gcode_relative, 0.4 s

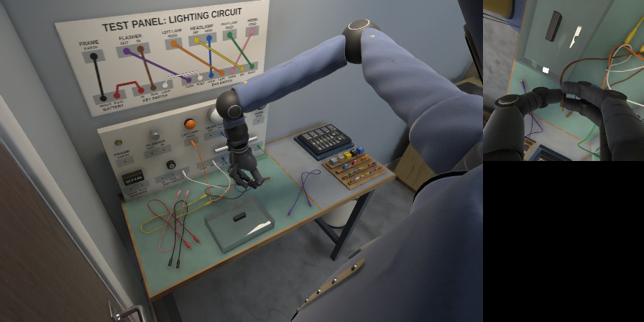R 651 -240 120, -13 -15 -98, 95 26 -17, 0, tips 0 -11 158, 15 5 160, -15 12 160. Base. Camera 110 247 912, 57 -47 -68, -62 -79 3

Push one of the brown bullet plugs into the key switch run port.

G91 G1 X43.0 Y79.6 Z8.0 A-6.0 B3.2 C19.8 S0.0
M100 (thumb) 0.0 -0.7 0.3
M100 (index) 0.0 0.7 1.1
M100 (middle) 0.0 0.9 0.3
M100 (base) -0.1 0.0 0.0
